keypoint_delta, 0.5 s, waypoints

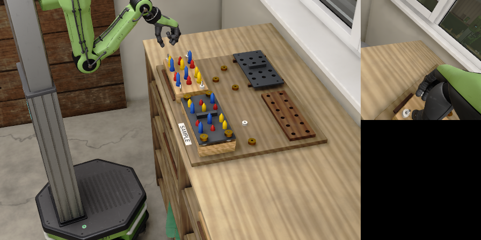R -84 920 1724, 0 100 0, 86 0 51, 26, tips 15 26 124, 23 67 125, 6 67 125, -10 40 66. Base. Camera 1060, -2 60 80, 100 4 0

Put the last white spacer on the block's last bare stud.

R500499500495499497503499501t500500500i500500500m500500500r500500500 B500500488
